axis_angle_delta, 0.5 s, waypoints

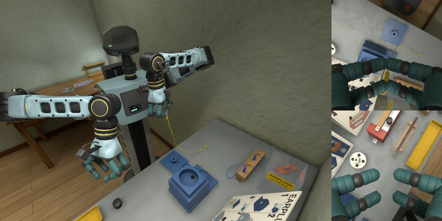R 454 -297 293, 24 -34 -91, -82 -57 0, 16, tips 19 -16 109, 19 16 109, -19 16 109, -19 -16 109. L 355 -19 334, 6 3 -100, -47 88 0, 0, tips 19 4 110, 19 -7 111, -19 -6 111, -19 6 111. Base. Camera 790 -281 697, -70 45 -55, 59 81 -8

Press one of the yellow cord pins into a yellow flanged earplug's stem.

right position: 0.0 -0.1 0.0; gripper: 1.6; thumb: 0.0 0.1 0.0; index: 0.0 0.0 0.0; middle: 0.0 0.0 0.0; ring: 0.0 0.0 0.0
left position: 3.2 -1.7 -0.5; thumb: 0.0 -0.5 -0.3; index: 0.0 0.7 -0.5; middle: 0.0 0.7 -0.5; ring: 0.0 -0.7 -0.5
base: 0.0 0.0 0.0
